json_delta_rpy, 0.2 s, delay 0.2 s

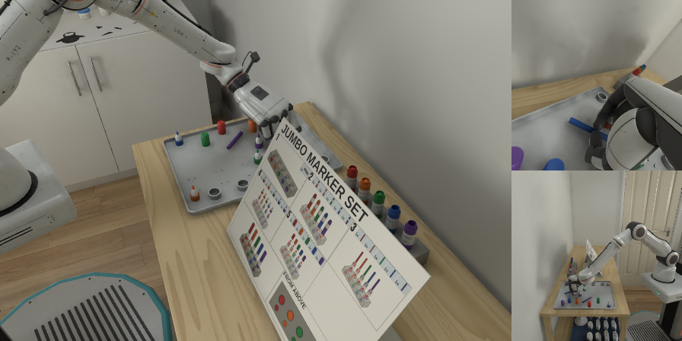R 748 -162 21, 16 -17 -97, 15 -97 19, 0, tips 24 52 155, 26 78 157, 9 63 92, -15 59 82, -31 59 74. Base. Camera 130 -900 715, 44 63 -64, 79 -61 -6

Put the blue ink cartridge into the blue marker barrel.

{"arm": {"position": {"x": -0.4, "y": -5.9, "z": 21.1}, "rotation": {"roll": -0.1, "pitch": -1.0, "yaw": -0.5}, "thumb": {"thumb_x": 0.4, "thumb_y": 4.3, "thumb_z": -1.6}, "index": {"index_x": 0.4, "index_y": -3.6, "index_z": -1.1}}}
